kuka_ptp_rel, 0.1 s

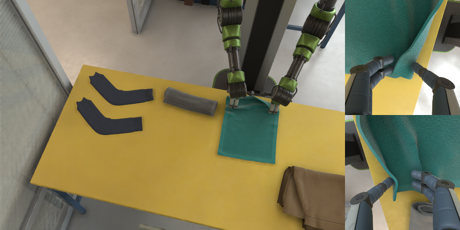R joints -19 11 57 13 -108 18, 398 -87 826, -2 0 -100, 100 0 -2, 35, tips 0 -26 146, 12 25 147, -12 26 147. L joints -16 8 61 11 -109 16, 390 112 827, -3 0 -100, -100 0 3, 34, tips 0 26 145, 12 -25 146, -12 -25 146. Torso joints 828. Base. Camera 1324 -147 2328, -45 -14 -88, -23 97 -3

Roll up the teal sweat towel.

R: PTP_REL {A1 -0.18, A2 -0.43, A3 1.04, A4 -0.12, A5 -0.26, A6 0.37}
R: GRIP(34.7)
L: PTP_REL {A1 0.01, A2 -0.46, A3 1.01, A4 0.06, A5 -0.22, A6 0.01}
L: GRIP(34.4)
